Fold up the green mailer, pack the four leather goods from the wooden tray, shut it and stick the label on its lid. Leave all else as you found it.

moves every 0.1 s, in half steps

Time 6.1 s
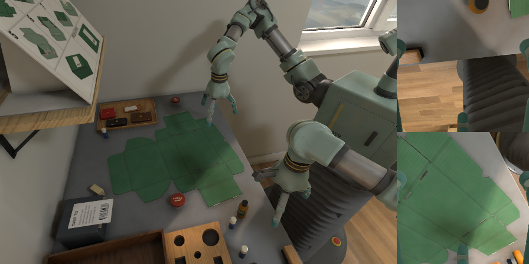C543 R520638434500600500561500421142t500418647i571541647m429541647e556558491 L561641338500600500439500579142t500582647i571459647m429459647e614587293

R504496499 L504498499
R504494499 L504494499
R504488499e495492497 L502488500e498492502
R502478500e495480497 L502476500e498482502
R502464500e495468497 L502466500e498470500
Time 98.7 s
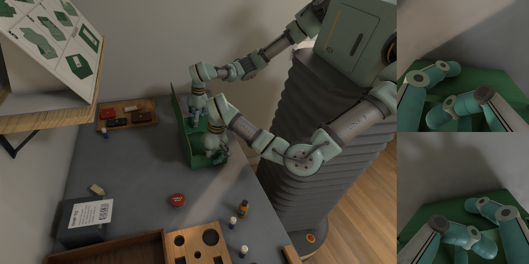C543 R499661448494600501588506453037t500529600i510506646m465517644e557616490 L515662390495600495445493417037t500469599i516497647m470486649e573614352

Rt500499505i500501501m497512503
Rt500498508m495513502
Rt500496512i500499500m493510502
hold
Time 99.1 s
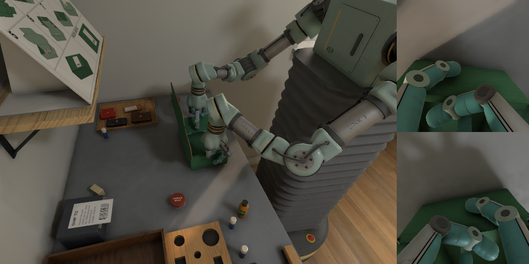C543 R499661448494600501588506453047t500530600i510506647m458532648e557616489 L515662390496600495445493417037t500469601i516497647m470486649e573614352

R505518503
Rt500497504m503484498
Rt500496505m504485498
Rt500494507m514485499
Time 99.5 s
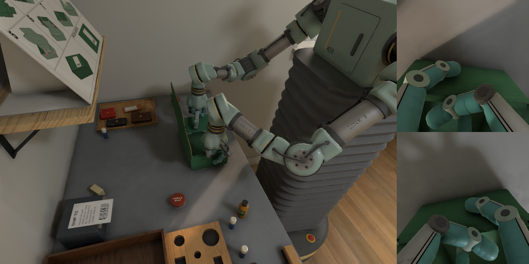C543 R499661449494600501588506453043t500529598i511506647m458522647e557616489 L515662390496600495445493417037t500469600i516497647m470486649e573614352

Rt500493511m509494502
Rt500493515
Rt500493519
Rt500493522
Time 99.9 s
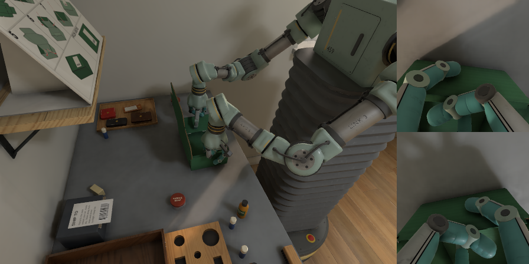C543 R499660448493600501588506453039t500528602i511506647m463520649e557616489 L515662390496600495445493417037t500469602i516497647m470486649e573614353

Rt500493521m504498500
Rt500492519
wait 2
R502526500504500499500e508510489
R504528501508500500500
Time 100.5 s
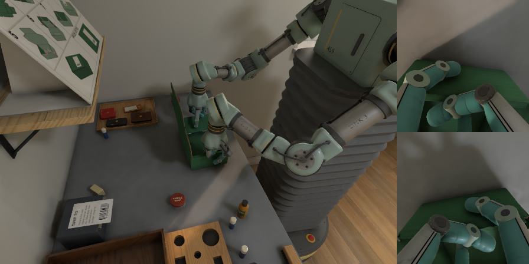C543 R499660448493600501588506453039t500529607i511506647m463520650e557616489 L515662390496600495445493417037t500469601i516497647m470486649e573614353

R504532499510502500500
R504534499510502500500
R504534499510502500500 Lt500506512
R505536497510500500500
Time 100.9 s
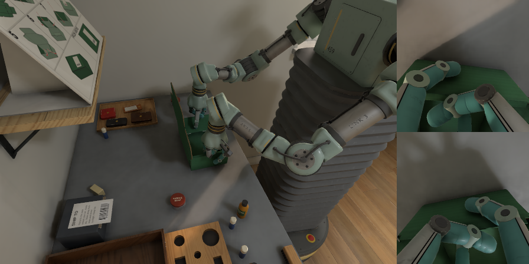C543 R499660448491599505588510453039t500530606i511506647m464520650e557617487 L515662390495600495445493417037t500470601i516497647m470486649e573614353

R507536495510500500500
R507536495511502498500
R508536493511502498500
R508540493511502498500m504497500
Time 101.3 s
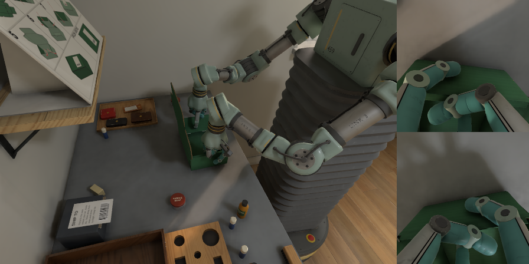C543 R499660448490599510588513454039t500530604i511506647m465520650e557616485 L515662390495600495445493417037t500470603i516497647m470486649e573614353

R508540493m505496500 Lt500508511
R508542493508502500500m506496501
Rm506496500
R509540498i499500499m506496500
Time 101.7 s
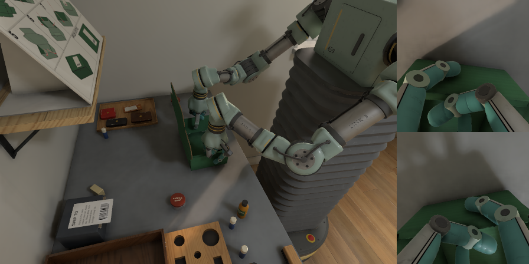C543 R499661447489599513588516454036t500530605i511505647m469517650e557617484 L515662390495600495445493417036t500470601i516497647m470486649e573614353

R508538502i497502498m505496500
R505536503
R507538504i496504500
R507540504i494507500
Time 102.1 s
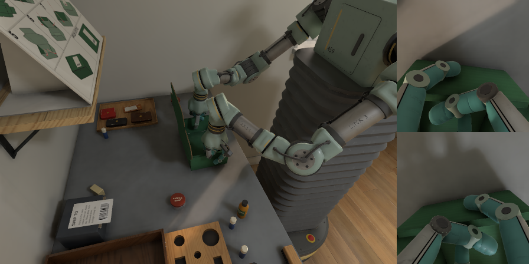C543 R499661447489598514587517455032t500531605i513503646m474513650e557617483 L515662390495600495445493417036t500471602i516497647m470486649e573614353

Ri491510500
Ri489511499
Ri488510498
Rt500490516i487510497
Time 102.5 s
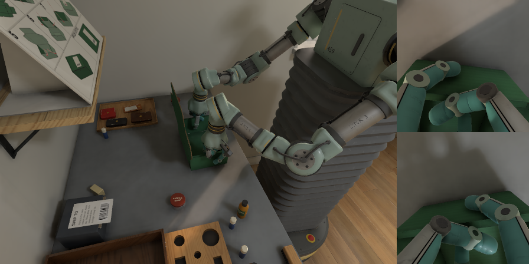C543 R499662447489598515588517455033t500531605i513504648m474513650e557617483 L515662390495600495445493417036t500471602i516497647m470486649e573614353

hold
R509536504t500493514i498501499 L501516496496498497500t500523524i497498492m512505490
R509522508495502495500t500498506i499500500 L504508499491492496500t500561530i505491486m509502483
R508508510491502494500t500499501i501500500m499500500 L509502498484486497500t500576527i516486490m497495488
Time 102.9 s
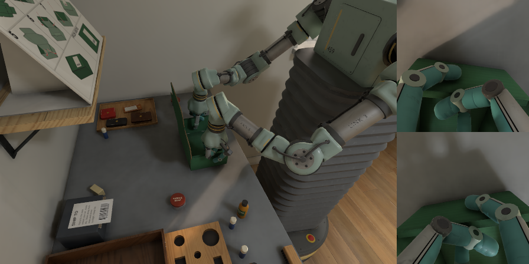C543 R498662447489598514588517455033t500531603i514504648m474513650e557617483 L515661390496600494445493417025t500477606i513496643m477489644e572614353

R506500511489502494500t500498501i501502500m498501500 L509502498489488496500t500566526i522485503m485490502
R504488511491500496500t500496502i503504500m496502500 L507498495496494497500t500553526i521487510m484490510
R505470507488492498500t500494506i504504500m496503501 L504466501506506501500t500512514i512493508
R507454504486484497500t500468522i512511491m482512499 L506450501512516502500t500494508i504497503
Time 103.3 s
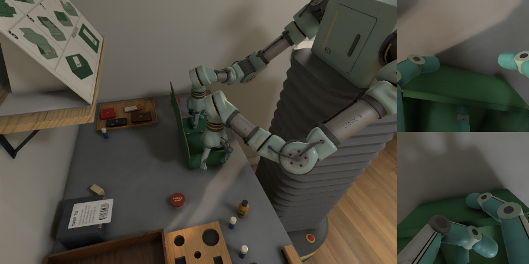C543 R498661448493599509588510454037t500530602i516505648m471514651e557617487 L515661390498599489450490414075t500555641i536480644m465480643e572613353

R508440502485478495500t500440528i519516486m470519496 L506438501514522503500t500487503
R504430501485474495500t500453526i526520493m460525491 L504432499516526503500t500492500
R500428500487476495500t500466521i522516501m475515495e466458536 L503430496514526503500
R497432504489478496500t500480513i508506507m492505498e462448545 L501432494512522502500
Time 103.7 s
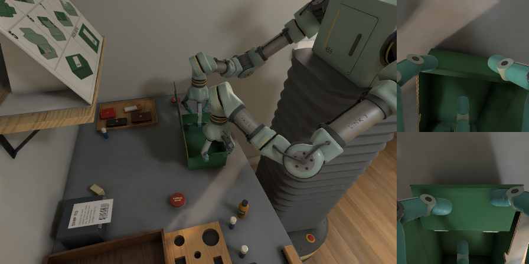C543 R499650448495600498594504467084t500474637i541524639m434538646e554613492 L516650390495600498437496422070t500543646i538478645m463479645e570610347

R499442506491482496500t500486508i498498506m504498501e465450542 L501442494510518502500e483466466
R501454506492486498500t500492502i494495504m507496501e475462532 L503454495506514501500e486468469
R503470505t500496501i495496502m507496501 L505472497504508501500e490478480
Rt500497501m506496500
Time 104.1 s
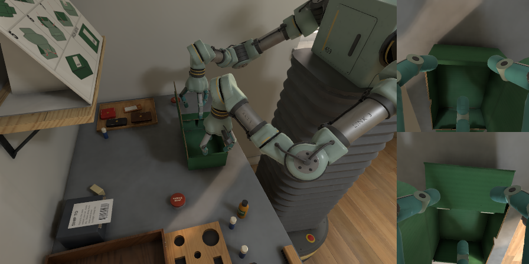C543 R499642449496600493597502476088t500459645i539522645m439535647e549606499 L516642389494600503431498428070t500543645i538478645m463479645e568604341

Rm506497500
Rm506497500
Rm506497500
Rm506496500
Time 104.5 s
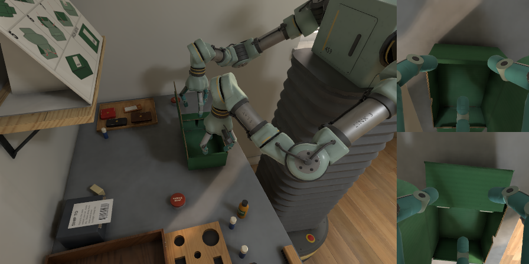C543 R499642449497600493597502476083t500457646i538522645m446531647e549605499 L516641389494600504430499428070t500543645i538478645m463479645e568604341

Rm506496500
R504496501m506496500 L504498499
Rm506497500
Rm506497500
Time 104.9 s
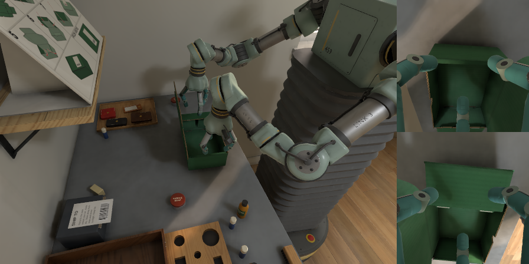C543 R499641449497600493597502476078t500457646i538522645m452527646e549605500 L516641389494600504430499428070t500543645i538478645m463479645e568604341

Rm506497500 L502498498
Rm506496500
Rm506496499
hold
